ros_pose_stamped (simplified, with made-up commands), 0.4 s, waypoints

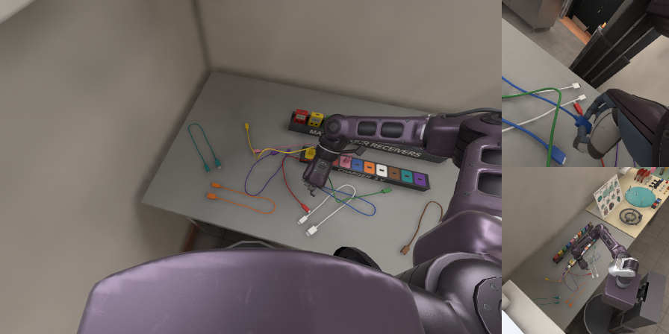R 341 -197 849, -2 1 -100, -90 44 3, 6, tips 15 25 90, 15 51 92, 6 38 53, -9 34 48, -18 34 44. Base. Head 0 63. Camera 114 -3 1433, 45 0 -89, 0 -100 0
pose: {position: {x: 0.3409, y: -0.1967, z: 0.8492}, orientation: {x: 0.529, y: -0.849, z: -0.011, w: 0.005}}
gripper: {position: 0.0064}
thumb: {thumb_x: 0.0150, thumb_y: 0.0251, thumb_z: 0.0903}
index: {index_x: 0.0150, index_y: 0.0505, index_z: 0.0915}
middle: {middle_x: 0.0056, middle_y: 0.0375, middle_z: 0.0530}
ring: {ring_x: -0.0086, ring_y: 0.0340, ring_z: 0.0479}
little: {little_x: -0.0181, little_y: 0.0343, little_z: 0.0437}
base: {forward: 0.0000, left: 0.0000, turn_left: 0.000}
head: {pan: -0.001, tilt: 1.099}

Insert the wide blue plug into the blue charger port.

pose: {position: {x: 0.2752, y: -0.1890, z: 0.8374}, orientation: {x: 0.529, y: -0.849, z: -0.012, w: 0.006}}
gripper: {position: 0.0000}
thumb: {thumb_x: 0.0149, thumb_y: 0.0351, thumb_z: 0.0862}
index: {index_x: 0.0171, index_y: 0.0395, index_z: 0.0865}
middle: {middle_x: 0.0056, middle_y: 0.0376, middle_z: 0.0528}
ring: {ring_x: -0.0086, ring_y: 0.0352, ring_z: 0.0467}
little: {little_x: -0.0180, little_y: 0.0353, little_z: 0.0427}
head: {pan: 0.002, tilt: 1.098}
